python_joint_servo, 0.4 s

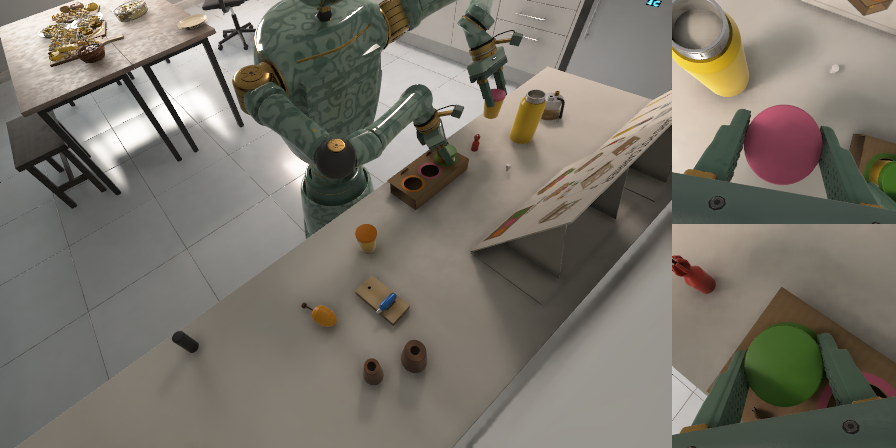R joints 91 3 -93 103 -151 86 32, 446 138 63, 33 37 -87, 75 -67 0, 55. L joints 141 76 -125 139 -136 88 45, 459 313 165, 50 4 -87, 9 -100 0, 55. Torso joints 237. Base. Camera 909 -537 762, -55 30 -78, 62 77 -14
right.servo_j([1.596, 0.045, -1.622, 1.804, -2.634, 1.494, 0.561])
right.gripper.move(0.055)
left.servo_j([2.463, 1.323, -2.174, 2.424, -2.366, 1.529, 0.782])
left.gripper.move(0.055)
torso.move(0.237)
base.move(0.000, 0.000, 0.000)

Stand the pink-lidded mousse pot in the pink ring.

right.servo_j([1.596, 0.044, -1.621, 1.801, -2.631, 1.494, 0.558])
right.gripper.move(0.072)
left.gripper.move(0.054)
